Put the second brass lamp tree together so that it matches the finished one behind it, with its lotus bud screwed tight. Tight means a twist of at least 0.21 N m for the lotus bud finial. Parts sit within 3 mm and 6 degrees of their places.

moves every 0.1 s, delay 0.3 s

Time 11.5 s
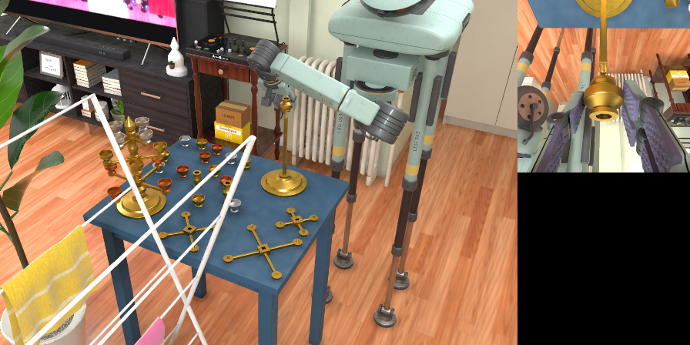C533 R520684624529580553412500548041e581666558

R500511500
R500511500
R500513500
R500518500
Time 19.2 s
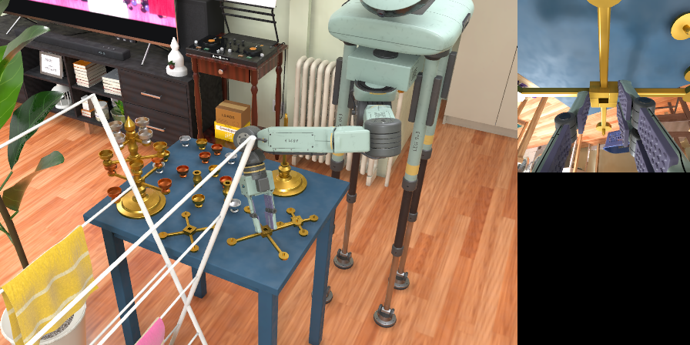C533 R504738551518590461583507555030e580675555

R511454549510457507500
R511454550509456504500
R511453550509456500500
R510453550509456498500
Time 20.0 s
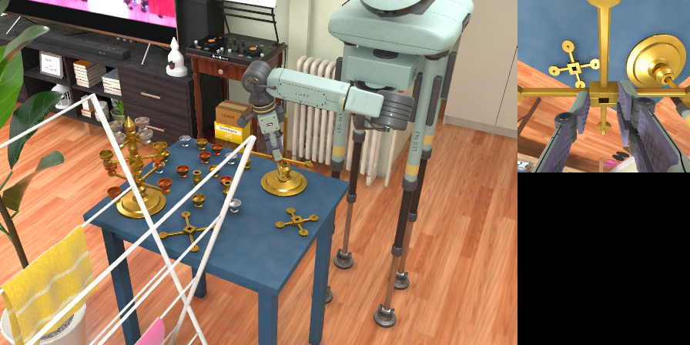C533 R513700592523596513471493595030e585658562

R509474545507468487500e492512494
R508486539506474488500e497508496
R507494531505481490500e499508496
R505498522504487493500e498510495
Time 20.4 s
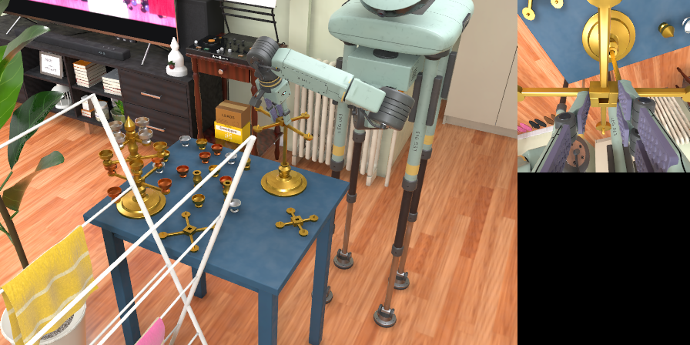C533 R517686612524590536425494565030e583660561

R502500512503492496500e498508496
R501499506
hold
hold
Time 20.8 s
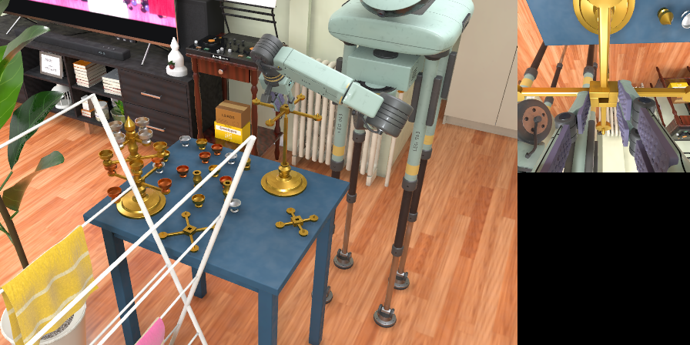C533 R520685622524585546412499548030e583663560

hold
R499504500501499499500
R499508500
R500510500
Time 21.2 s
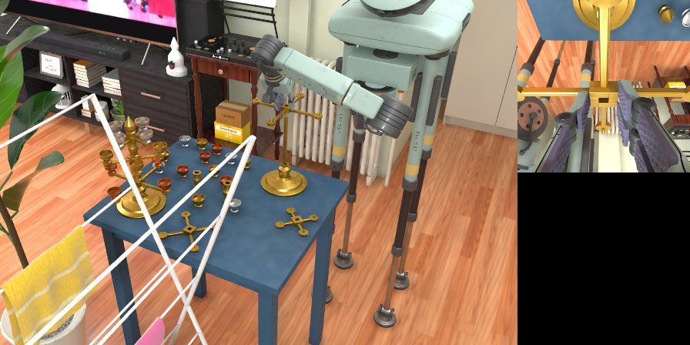C533 R520685622524585547412500547030e583663560

R500510500
R500511500
R500512500
R500517500
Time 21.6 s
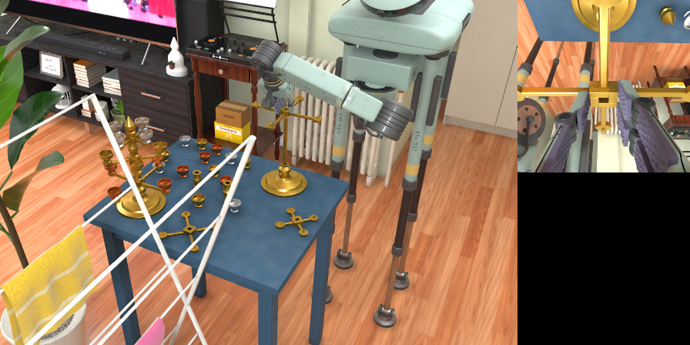C533 R520689623525584547411500546030e583665559

R500524499
R500532499
R500538500
R500541500
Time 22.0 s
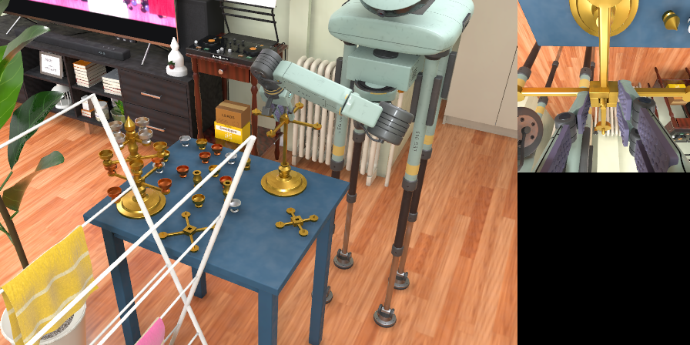C533 R520697623525584548411500546030e584668557

R500541500
R500541500e501522493
R500541500
R500535500
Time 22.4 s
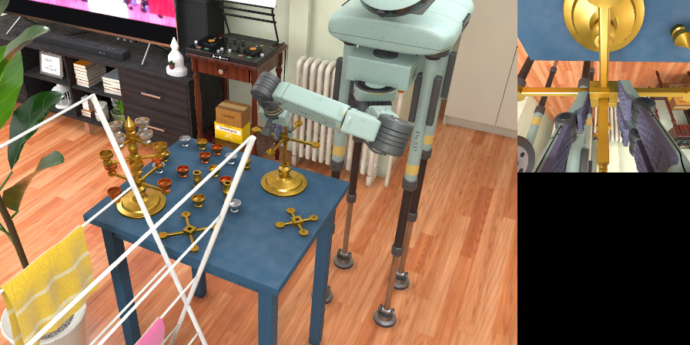C533 R520715623525584548411500546030e585676554

R500529500
R500519499
R500512499
R500505500
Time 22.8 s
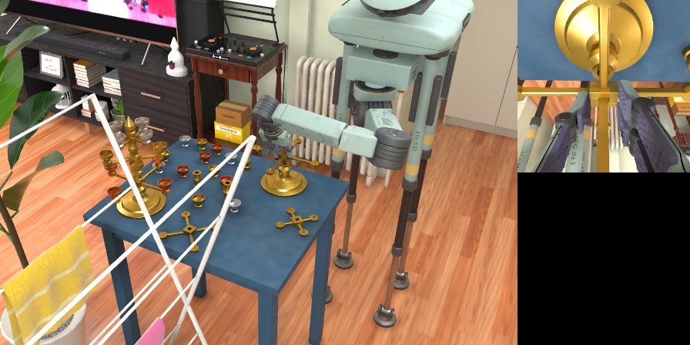C533 R520731623525584548411500546030e585684552

hold
hold
R500500500500500500512
hold
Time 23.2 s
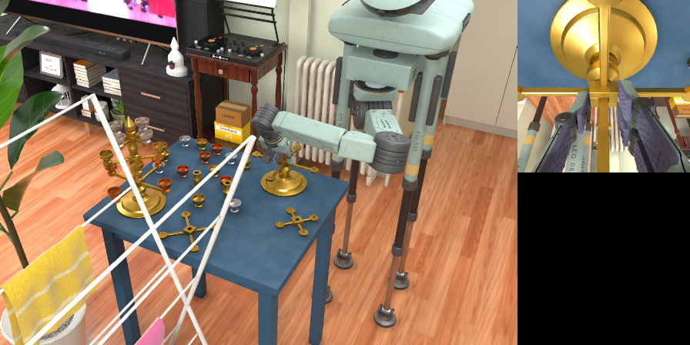C533 R520734623525584548411500546030e585685552

hold
hold
hold
hold
R497497494
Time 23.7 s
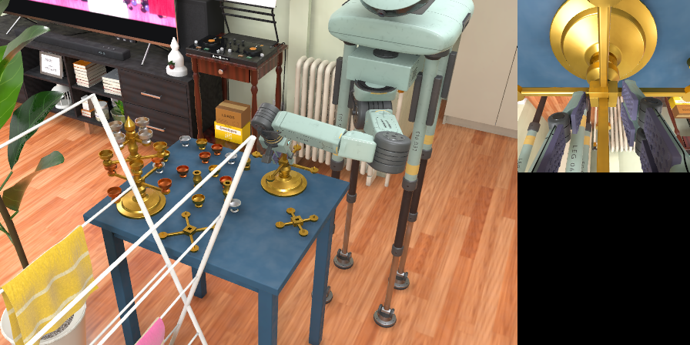C533 R520734623525584548411500546042e585685552

R492492485
R482489476500498500500
R469490472500493500500
R457494472501488500507
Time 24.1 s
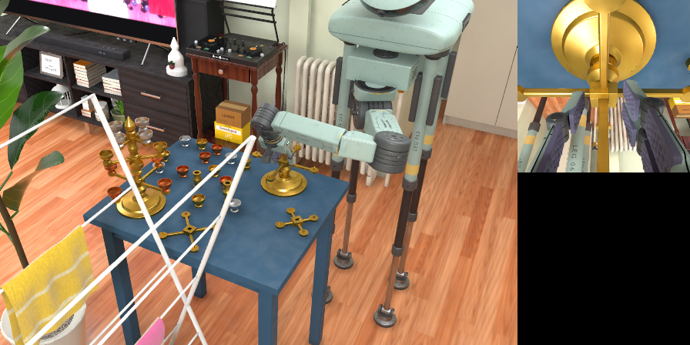C533 R518732620525584548411500546042e585685552

R449497473501484500500
R445500474501483500500
R441502473502481500500e471508504
R446507476503482500500
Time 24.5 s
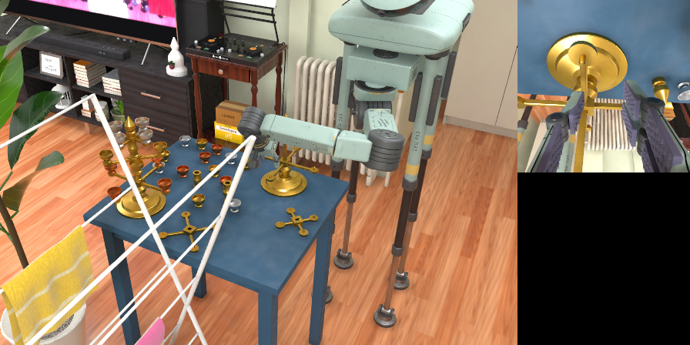C533 R501729608517584552405500532048e578684553

R453515479503483500500
R466520485502486500500
R484522494502490500500
R495518499501493501500
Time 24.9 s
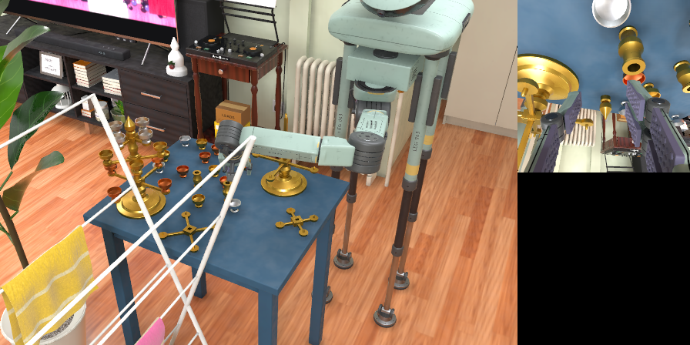C533 R479732597504581558400500507049e566688555

R500511500501496501500
R500504500
R500501500
hold
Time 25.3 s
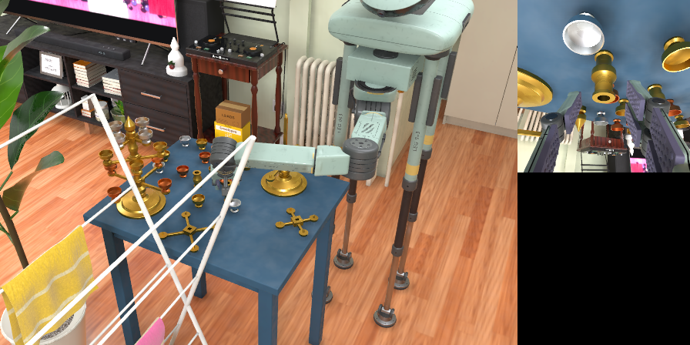C533 R475739596498580560400500496049e566692554

hold
R500508504
R500517507
R500521509
R500520510
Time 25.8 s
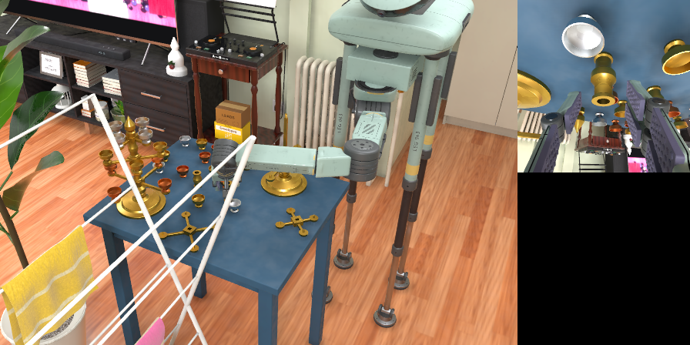C533 R475740596497580560400500496049e567693554

R499516508
R500511505499500500460
R500506502500500500460
R500502501500500500460
